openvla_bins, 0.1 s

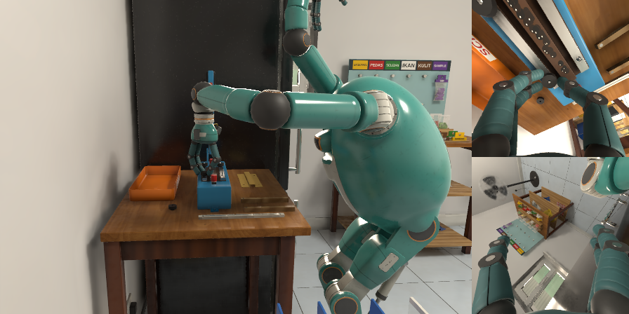R 365 -551 1389, 51 60 61, -72 69 -7, 126, tips 0 -75 146, 12 74 147, -12 74 147. L -97 41 1120, -1 98 21, 82 13 -55, 21, tips 0 19 146, 12 -18 147, -12 -20 147. Base. Camera 381, 1 -98 -21

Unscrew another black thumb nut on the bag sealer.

128 128 128 128 128 128 255 128 128 128 128 128 128 128 128 128 128 128 128 128 133 129 5 128 128 128 128 128 128 128 129 128 128 128 128
